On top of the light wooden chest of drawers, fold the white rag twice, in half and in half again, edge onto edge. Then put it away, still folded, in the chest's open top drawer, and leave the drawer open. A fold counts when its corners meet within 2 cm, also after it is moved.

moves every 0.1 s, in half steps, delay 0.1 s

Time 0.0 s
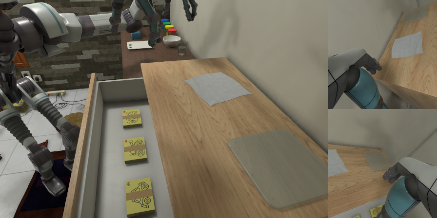C538 R477541380500600500583500444119t521486652i530630654m506630655e369525328 L512558501499600500417499555119t521514652i530370654m506370654e445584579

hold
Li499500500m500502500
Li497500500m500524498
Li494500500m500554482
Li493500499m502565454
Lm503546449
Lm502519465
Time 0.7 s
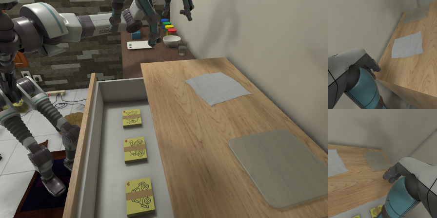C538 R477541380500600500583500444119t521486652i530630654m506630655e369525328 L512558501499600500417499555086t521514652i522374654m508441612e445584579

hold
Lm500502492
Lm500501494
Ri499500500m500498500
Ri497500500m500476498
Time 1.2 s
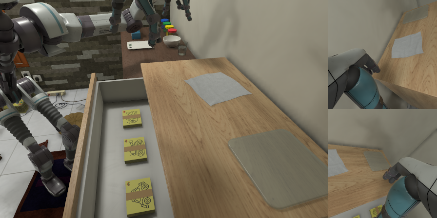C538 R477541380500600500583500444119t521486652i530630654m506630654e369525328 L512558501499600500417499555083t521514652i522374654m508446593e445584579

Ri494500500m501446482
Ri493500499m502434454
Rm502454449
Rm502481465
Rm501495486
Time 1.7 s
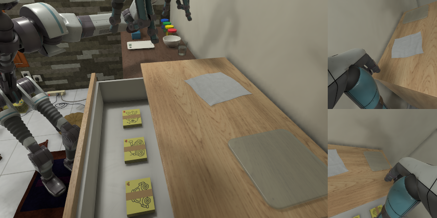C538 R477541380500600500583500444084t521486652i522626654m508556602e369525328 L512558501499600500417499555083t521514652i522374654m508446593e445584579

Rm500498492
Ri499499500m500500494 Li500501500
R502504504t500503501i499496501 L508502495500502500500t500497501i500504501
R506508506501504498500t500507501i500494500 L516504489500504500500t500493501i499506500e509502489
R513516513501508498500t500510501i500493499 L535508477499506502500t500490501i499506499e515496483
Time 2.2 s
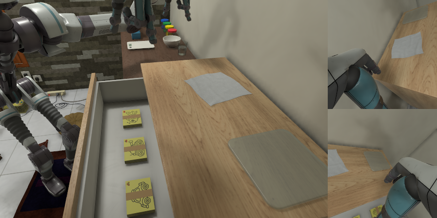C538 R478542381501600501582500443077t522490653i521620656m508555593e370526329 L514558500499600500417499556076t522510653i522383656m508446593e446584578

R520524521503510499500t500510500i500492499 L553512466499510502500t500489500i500505498e530506462
R528532528504512498500t500510500i500492499 L570516456497514501500t500490500e549516434
R533538531505516496500t500510500i500491500 L586520446497516501500t500490500i500504499e555518419
R533542534505518496500t500511500i500490500 L590522442497518501500t500490500i500507500e554514413
R532540536503518495500t500511500i500489500 L591520440497518501500t500489500i500510500e550504411
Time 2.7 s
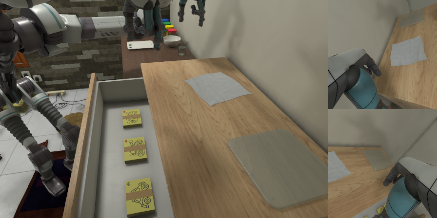C538 R484549388503600504575500434056t522505653i521607654m508555593e375528333 L531562489497600498424499565057t522495653i522390654m508446593e455587565

R536542538503518495500t500511500i500489500 L585522439497518501500t500489500i500511500
R541546541503518495500t500511500i500495500 L579526438498518499500t500489500i500510500
R552554545503518495500t500509500i500495500 L569534434498518499500t500491500i500505500
R564562549503516495500t500507499i501490499m500500498e555522556 L559542428497516501500t500498500i500505500
R572566555503516495500t500498500i500499500m500499500e559526565 L548548424497516501500t500498500
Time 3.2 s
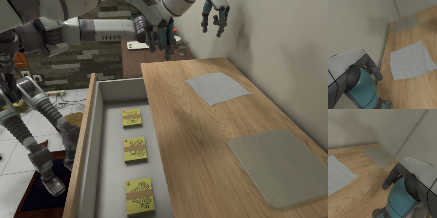C538 R496562399508600506563500422033t522521653i522594654m508555593e387532343 L552569473494600497437499578034t522479653i522404655m508446593e467587542

R577568558503518495500t500499500i500501500m500500501e563530577 L539552423498516499500t500498500i500504500
R581572560503518495500t500501501m500500501e557520585 L537552422498518499500t501485498i502514498m500500497
R582572558501516494500e555522591 L537552422497518501500t500499500i500501500m500499500
R575566554501514494500t500502500e549532585 L532550426497516501500i499497500
R566558549501514494500 L529544436497512501500t499506501
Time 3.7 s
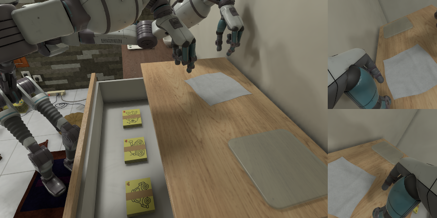C538 R519583416512599508549501413031t522523654i522593654m508554593e405541370 L564585450491600496452499588027t522475653i522410654m508445592e474588519

R550542537501512494500 L522532451498510499500m500500501
R534530525 L513520466498508499500
R517514510500504496500 L506510482
R505504503 L501504494
R500500500
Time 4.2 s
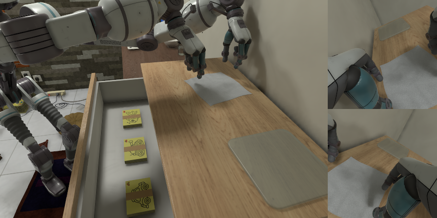C538 R527590422515599508543500410030t522523653i522593654m508554593e410546381 L567590442490599495457500590031t521477653i522407654m508445593e475587511

hold
L500500500
R504506493 L502506492
R510514483 L507514481
R518524466 L513528466
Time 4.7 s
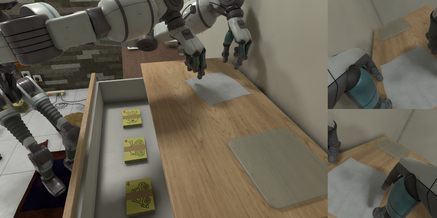C538 R528591422516598507543500410030t522523653i522593654m508554593e410547381 L568591441491599495457500590031t521477653i522407654m508445593e475587511

R523532453 L519538453
R522536455e503518488 L519542453
R518534466e501512494 L515536463
R510530483 L510530480
R503526495 L501526494
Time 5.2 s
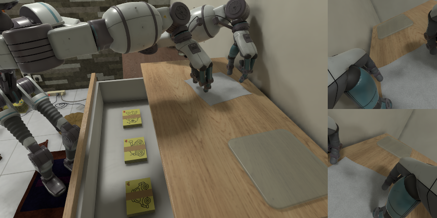C538 R533600412516598508543500410030t522523653i522593654m508554593e411552378 L572601430490599495457500590031t521477653i522407654m508445593e475588501

R500524500 L500526500
R500518500 L502520501
R500512500 L500510500
hold
R504512500t498500500 L504512500
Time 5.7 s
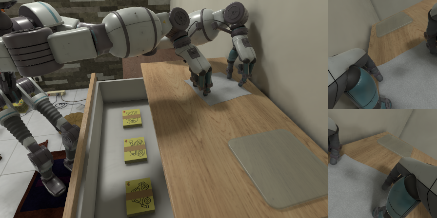C538 R533603411516598508543500410030t523523653i522593654m508554593e411554377 L572604430491599496457500590030t520477653i522407654m508445593e475590501

Lt501500500
hold
R503510499499500502500t498500500 L503510499t501501500
Rt498499500 Lt501500500i500499500
R504508500502500501500t499503500i500497500 L503508499500500500500t500496500i500503500
Rt499504500i500496500
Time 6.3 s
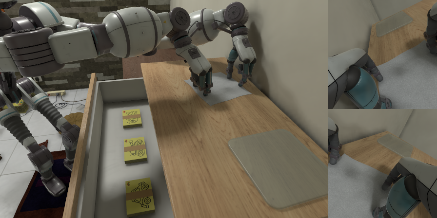C538 R533603411515598508543501410030t522523653i522593654m508554593e411554378 L572604430491599496457500590030t521477653i522407654m508445593e475590501

Rt499504500 Lt500496500i500504500
Rt499504500 Lt500496500i500504500
Rt500504500i501496500 Lt500496500
R502508501t500504500 Lt500496500i500504500
Rt500504500i500497500 Lt500496500i500504500
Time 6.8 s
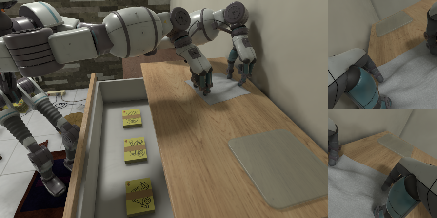C538 R533603411516598509543502410024t521527653i522590654m508554593e411554378 L572604430491600496457500590025t521474653i522412654m508446593e475590501

Rt500504500i500497500 Lt500495500
Rt500504500i500497500 Li501504500
Rt500504500i500497500 Lt500495500i501504500
Rt499505500i500497500 Lt500495500
Ri500497501 Lt500495500i500504500
